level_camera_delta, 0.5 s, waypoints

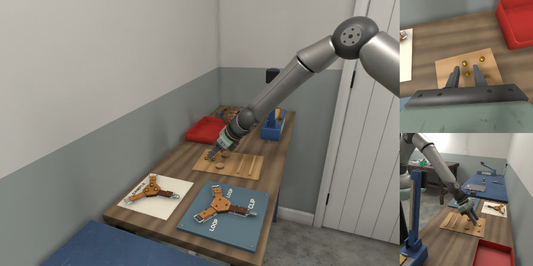R 29 475 851, -56 76 32, 49 0 87, 31. Base. Camera 516, -2 41 91, 100 5 0

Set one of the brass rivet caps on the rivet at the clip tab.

R501518501 B500500500
